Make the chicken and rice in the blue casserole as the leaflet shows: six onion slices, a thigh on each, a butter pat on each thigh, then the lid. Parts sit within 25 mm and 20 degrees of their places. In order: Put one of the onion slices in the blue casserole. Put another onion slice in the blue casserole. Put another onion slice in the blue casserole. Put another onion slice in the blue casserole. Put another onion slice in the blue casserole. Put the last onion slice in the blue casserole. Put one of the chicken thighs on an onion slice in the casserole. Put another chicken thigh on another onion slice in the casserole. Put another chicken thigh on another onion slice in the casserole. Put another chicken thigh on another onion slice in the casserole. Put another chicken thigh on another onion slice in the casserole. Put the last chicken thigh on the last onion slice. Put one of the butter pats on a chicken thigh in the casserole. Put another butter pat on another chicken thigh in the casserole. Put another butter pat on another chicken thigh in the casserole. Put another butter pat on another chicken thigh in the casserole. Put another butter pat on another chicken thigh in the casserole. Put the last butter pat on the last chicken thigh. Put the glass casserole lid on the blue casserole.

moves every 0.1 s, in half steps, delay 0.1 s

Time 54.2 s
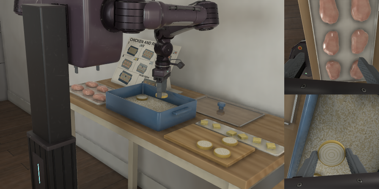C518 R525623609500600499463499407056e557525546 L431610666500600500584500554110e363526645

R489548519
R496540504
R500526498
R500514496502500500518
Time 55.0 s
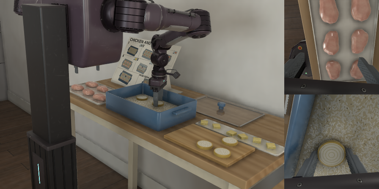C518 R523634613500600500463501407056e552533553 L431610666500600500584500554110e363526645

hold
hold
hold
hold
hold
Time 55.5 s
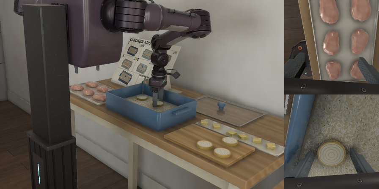C518 R523634613500600500463500407074e552533553 L431610666500600500584500554110e363526645

hold
R500500496
R500500494
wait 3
R500482498
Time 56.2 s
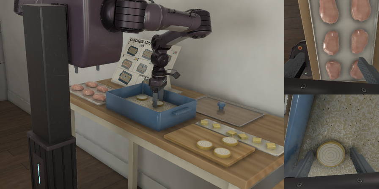C518 R523635613500600500463501407074e552533552 L431610666500600500584500554110e363526645

R502464494
R508444479
R515434459e526458468
R523442434
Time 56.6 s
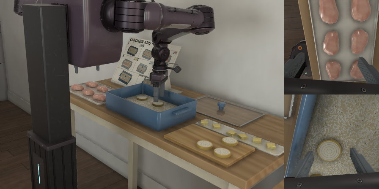C518 R524625610500600501463501407074e554530550 L431610666500600500584500554110e363526645

R532458413e537460429 Le504498506
R535474403e534458419
R537484401e526470418
R535492403498500500500
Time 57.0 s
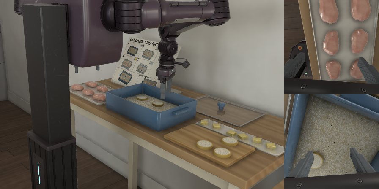C518 R531617591500600501463501407074e563520534 L431610666500600500584500554110e363525645

R537496403
R537498401
R537500399
R537500401
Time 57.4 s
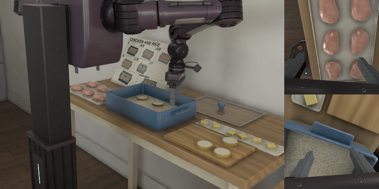C518 R539616570500600500463500407074e567518511 L431610666501600500584500554110e363526645

R537500401e484498389
R535500403e473506386
R535500403e461518387
R537502401
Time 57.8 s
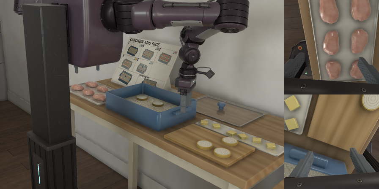C518 R547616548500600501463501407074e563519485 L431610666500600500584500554110e363525645

R537506403
R535512403
R533518405
R530528418
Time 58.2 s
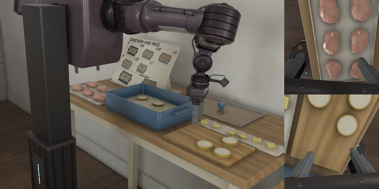C518 R555618527500600500463500407074e549524460 L431610666500600500584500554110e363526645

R525536434
R515536459
R507528481
R502514496
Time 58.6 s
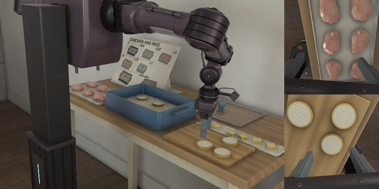C518 R560626514500600500463500407074e539526451 L431610665500600500584500554110e363525645

hold
hold
hold
hold
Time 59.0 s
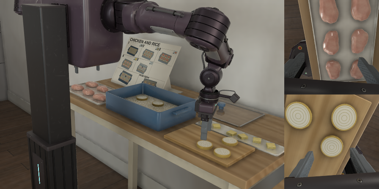C518 R560627515500600500463500407074e540526451 L431610666500600500584500554110e363525645

hold
hold
R498500500
hold
hold
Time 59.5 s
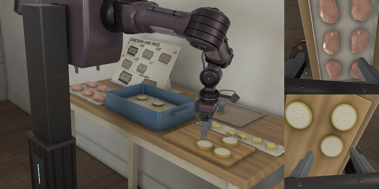C518 R560627515500600500463500407074e540526451 L431610666500600500584500554110e363525645

R498498498
hold
R498506498
R498520498
R498532498
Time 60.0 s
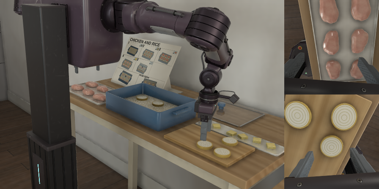C518 R560628515500600500463500407074e540526451 L431610666500600500584500554110e363525645

R500540498
R500536498
R498524498
R498512498500500500479
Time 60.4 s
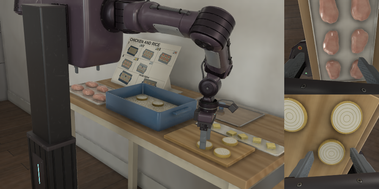C518 R560637514500600500463500407074e543526454 L432610666500600500584500554110e363525645

R498504498
hold
R498500500
hold
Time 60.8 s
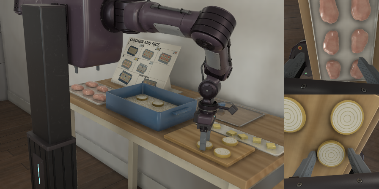C518 R560638514500600500463500407058e544526455 L431610666500600500584500554110e363526645

hold
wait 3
R498484498
R496464500
R489440513
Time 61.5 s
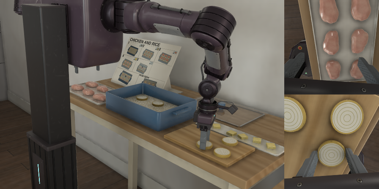C518 R560636515500600500463500407057e544526455 L432610666500600500584500554110e363525645

R478424528
R461430547500500500500
R449446566
R444464578
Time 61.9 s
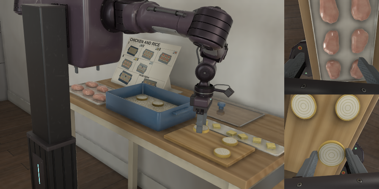C518 R555622521500600500463500407057e543525454 L431610665500600500584500554110e363525645

R442476581
R438486581
R436492581
R436496581
